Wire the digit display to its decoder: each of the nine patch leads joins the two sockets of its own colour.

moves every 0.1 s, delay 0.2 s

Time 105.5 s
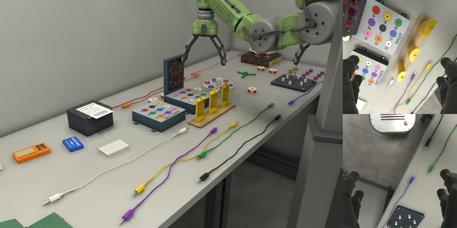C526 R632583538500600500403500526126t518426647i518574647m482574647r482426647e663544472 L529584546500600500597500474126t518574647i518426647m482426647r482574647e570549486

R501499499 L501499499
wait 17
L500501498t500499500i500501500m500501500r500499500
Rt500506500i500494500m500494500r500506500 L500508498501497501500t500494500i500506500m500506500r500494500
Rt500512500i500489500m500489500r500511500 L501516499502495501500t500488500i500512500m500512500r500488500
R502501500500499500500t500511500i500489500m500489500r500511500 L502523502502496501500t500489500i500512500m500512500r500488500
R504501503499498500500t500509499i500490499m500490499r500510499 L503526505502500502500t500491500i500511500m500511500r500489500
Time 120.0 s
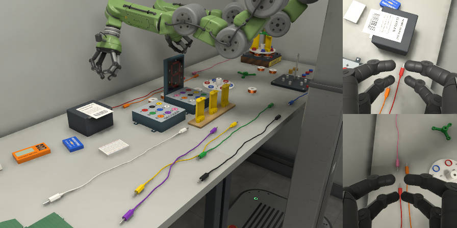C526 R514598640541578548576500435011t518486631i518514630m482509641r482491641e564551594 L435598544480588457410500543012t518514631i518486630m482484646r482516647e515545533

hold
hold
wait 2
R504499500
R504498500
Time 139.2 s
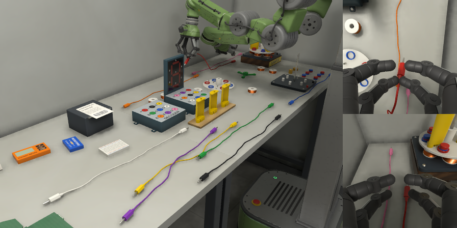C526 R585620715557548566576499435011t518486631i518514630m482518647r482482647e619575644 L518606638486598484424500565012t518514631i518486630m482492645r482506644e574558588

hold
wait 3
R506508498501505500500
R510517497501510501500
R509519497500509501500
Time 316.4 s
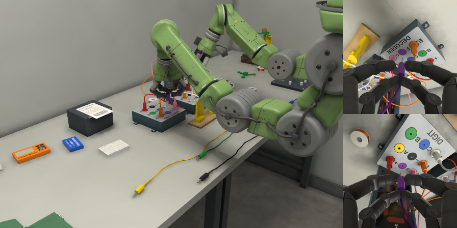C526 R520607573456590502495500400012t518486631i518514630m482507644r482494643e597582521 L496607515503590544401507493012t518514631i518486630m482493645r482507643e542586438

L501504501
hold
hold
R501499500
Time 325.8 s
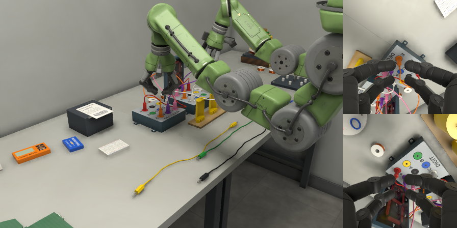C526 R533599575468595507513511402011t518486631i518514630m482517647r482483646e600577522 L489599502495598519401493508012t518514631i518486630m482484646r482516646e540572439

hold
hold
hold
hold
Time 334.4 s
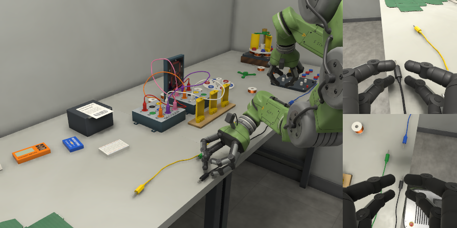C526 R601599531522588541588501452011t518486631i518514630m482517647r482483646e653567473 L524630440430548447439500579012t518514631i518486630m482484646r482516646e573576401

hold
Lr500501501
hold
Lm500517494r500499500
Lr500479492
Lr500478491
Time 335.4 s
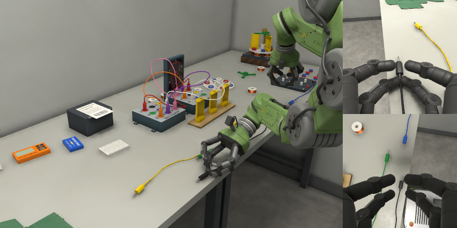C526 R601599531522588541588500452011t518486631i518514630m482517647r482483646e653567473 L525631441431548446439501579012t518514631i518486630m482494643r482508645e573577401

hold
hold
hold
hold
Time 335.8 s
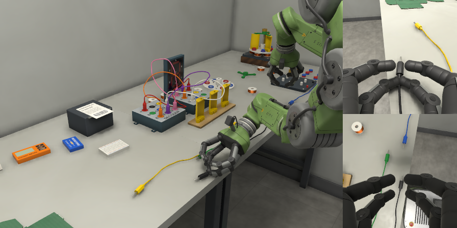C526 R601599531522588541588501452011t518486631i518514630m482517647r482483646e653567473 L525631441431548446439501579012t518514631i518486630m482494643r482506644e573577401

hold
L499500500
hold
hold
hold
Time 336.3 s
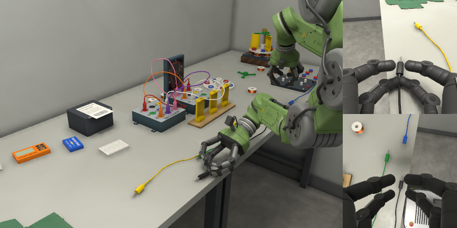C526 R601599531522588541588501452011t518486631i518514630m482517647r482483646e653567473 L524631441431548446439501579012t518514631i518486630m482494643r482506644e573577401

L500492499503500497500
R501500501501500499500e499504501 L499483498506500493500
R504502505504500498500 L497478496508500490500
R508505510508500496500 L496476495509500488500
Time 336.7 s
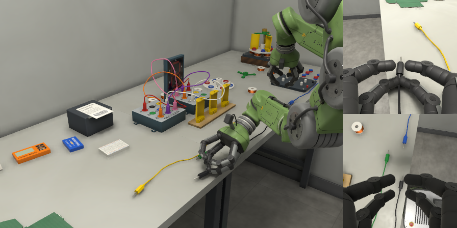C526 R601599531522588541588500452011t518486631i518514630m482517647r482483646e653567473 L524629441432552448439500579012t518514631i518486630m482494643r482506644e573577400

R511508514511500494500 L496476494510500487500
R512510516513500493500 L497478495511499487500
R509510513513500493500 L500480500511499487500
R504510507513500493500 L504481506510500487500
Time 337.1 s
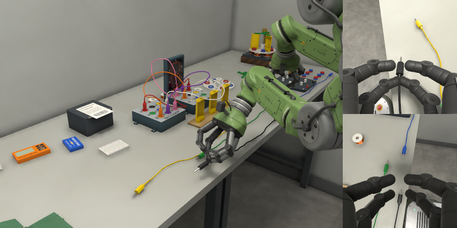C526 R605601536528581552588500452011t518486631i518514630m482517647r482483646e654571473 L523620439444571457439500580012t518514631i518486630m482494643r482506644e576572392

R499510499512500493500 L509482514510500487500e502496504
R494510492511499494500 L514483520510500487500e499497509
R491511488511499494500 L517484523511500487500
R490513487511500495500 L517486523511500486500
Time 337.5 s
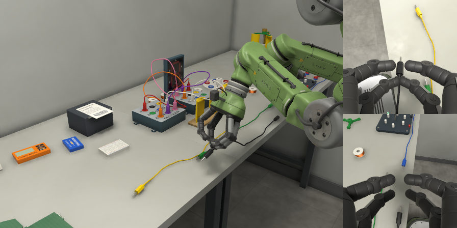C526 R606605538536566566588500452011t518486631i518514630m482517647r482483646e656574475 L526612443460587470439500579012t518514631i518486630m482494643r482506644e578569390

R491515488510500495500 L514490519511499486500
R492516490509500495500 L510493514510499487500
R496510494506500497500 L506496507506500492500
R499503498 L502498502
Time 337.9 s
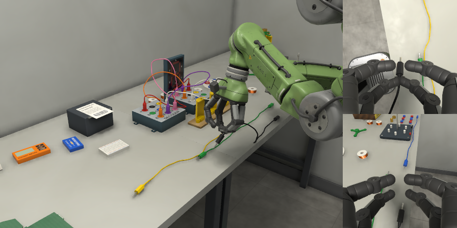C526 R602612533541550576588500452011t518486631i518514630m482517647r482483646e652575482 L534607453481597486439500579012t518514631i518486630m482494643r482506644e577567395

hold
hold
R498506496499500500500
R496512493499501500500
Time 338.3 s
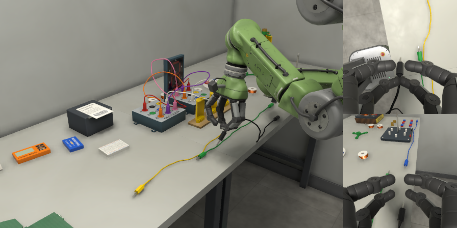C526 R601612533542548577588500452011t518486631i518514630m482517647r482483646e652576482 L534606454483598487439500579012t518514631i518486630m482494643r482506644e577567395

R494518489
R492522487
R492523487499501500500
R494520489
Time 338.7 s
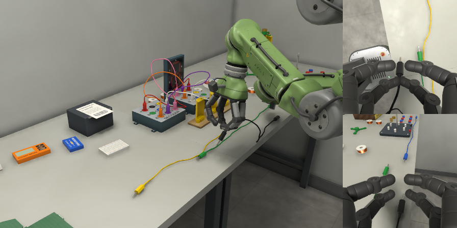C526 R599619529542548577587500452011t518486631i518514630m482517647r482483646e649577483 L534606454483598487439500579012t518514631i518486630m482494643r482506644e577567395

R496518492
R497516494
R498514495
R499511497
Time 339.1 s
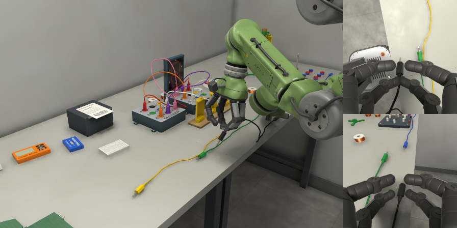C526 R596627525543548576587499451011t518486631i518514630m482517647r482483646e644580484 L534606454483598487439500579012t518514631i518486630m482494643r482506644e577567395

R500506499
R500502499
hold
Rm500499500
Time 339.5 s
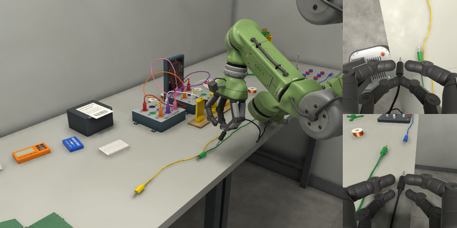C526 R596631524543549576587499451011t518486631i518514630m482517647r482484646e643582484 L534606454483598487439500579012t518514631i518486630m482494643r482506644e577567395

Rm500491500r500509500
Rm500479491r500520492
Rm500480492r500519493
Rm500486492r500513493
Rm500488494r500511495
hold
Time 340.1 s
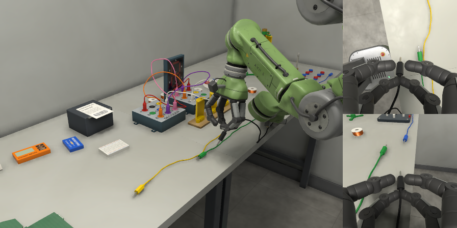C526 R596631524543549576587499451011t518486631i518514630m482507644r482493644e643582484 L534606454483598487439500579012t518514631i518486630m482494643r482506644e577567395

hold
hold
hold
hold
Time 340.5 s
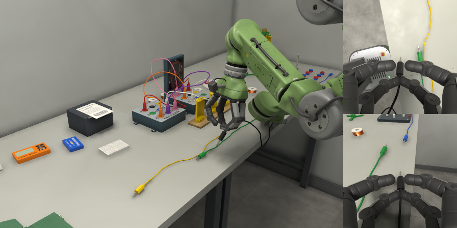C526 R596631524543549576587499451012t518486631i518514630m482507644r482493644e643582484 L534606454483598487439500579012t518514631i518486630m482494643r482506644e577567395

hold
R501492501497502503500
R501484502495503507500 L500500500
R498476505492503510500 L497500501502497499500
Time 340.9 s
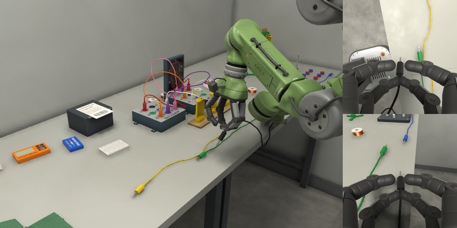C526 R596631524543549576587499451012t518486631i518514630m482507644r482493644e643582484 L534606454483598487439500579012t518514631i518486630m482494643r482506644e577567395

R493469510490503512500 L493499502503493497500
R488465515489503513500 L490499504504490496500
R485464518490502513500 L487500506506488495500
R483463520490502514500 L485500506506486494500
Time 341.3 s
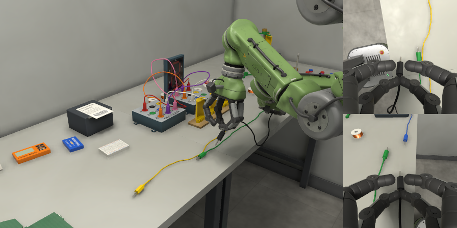C526 R595622526538563567584506447012t518486631i518514630m482507644r482493644e647579483 L533606454486598489435500576012t518514631i518486630m482494643r482506644e577568397

R482463521490502514500 L484499506506485494500
R482464521490501513500 L484498507507485495500e492500511
R482466521491501513500 L484496508508486496500e492499510
R483472521492502511500 L481492511508486498500
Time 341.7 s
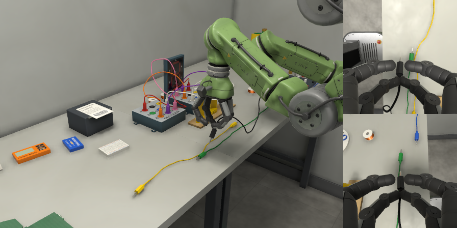C526 R587607535525580554580514442012t518486631i518514630m482507644r482493644e643577480 L527606457497600495421500561012t518514631i518486630m482494643r482506644e574569403

R484478521493503509500 L478487513508487502500
R485483521494504506500 L474481517509488506500
R486487521495504504500 L472476520510489508500
R486490522495504503500 L470474521510489510500
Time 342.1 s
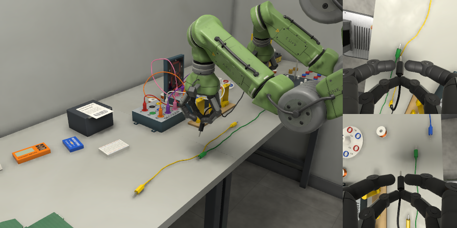C526 R578594545512590542575520437012t518486631i518514630m482507644r482493644e629572485 L517602463498600508409495541012t518514631i518486630m482494643r482506644e568570409

R487492522495505502500 L470473521510489510500
R487492521495505502500e481482518 L470473521510489511500
R487491521496505503500 L471473522510489511500
R486489520495505504500 L472474523509490509500
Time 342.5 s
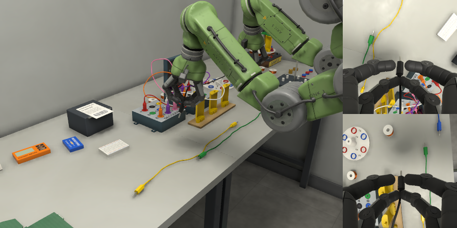C526 R573591553511593534570517431012t518486631i518514630m482507644r482494644e621568492 L505592472484597520406479526012t518514631i518486630m482494643r482506644e562572414

R484488519494505505500 L473476523508490505500
R481484518493505506500 L476479525506491500500
R477481517492505508500 L479482528505493495500
R473478515491505511500 L482485530504495490500
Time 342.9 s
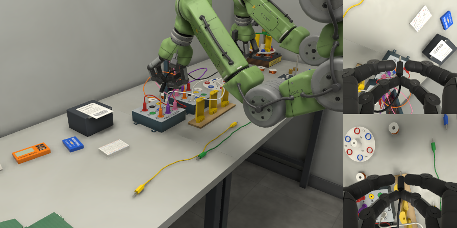C526 R566586562509596525564514424012t518486631i518514630m482507644r482494644e612561501 L492581483469591529406466507012t518514631i518486630m482494643r482506644e554573423

R471475514490506513500 L484487530503496486500
R470474513490506513500 L485488530502497484500
R472475511490505513500 L487488528502497484500
R483484506494503508500 L493492516502498490500
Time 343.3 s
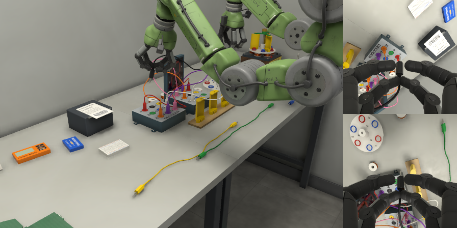C526 R554578569496599511555511417012t518486631i518514630m482507644r482494644e604551513 L484575496480593531402480497012t518514631i518486630m482494643r482506644e541563434

R495493501 L499496504
Le503490497
hold
R502499498500500501500 L502499498500500500500
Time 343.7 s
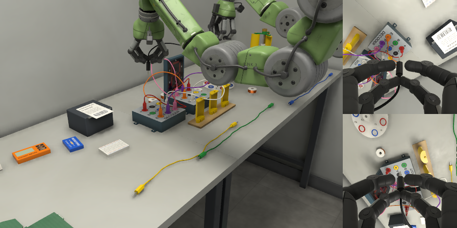C526 R546571573485599502550509414012t518486631i518514630m482507644r482494644e600545520 L480572505494595532400495494012t518514631i518486630m482494643r482506644e532555441

hold
hold
hold
hold
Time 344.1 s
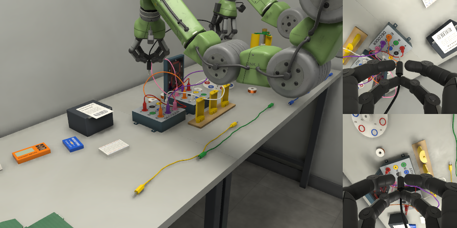C526 R546571573484599502550510414012t518486631i518514630m482507644r482494644e601546520 L481572504493595532400495494012t518514631i518486630m482494643r482506644e533555441

R501499497
L501498497
hold
hold
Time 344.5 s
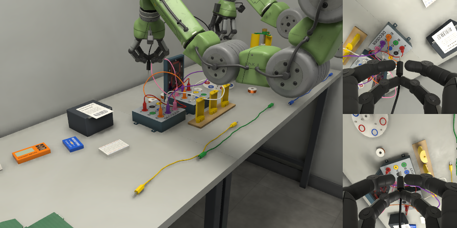C526 R546571572484599502550510414012t518486631i518514630m482507644r482494644e601546520 L481572504493595532400495494012t518514631i518486630m482494643r482506644e533555441

L501500499
hold
hold
hold
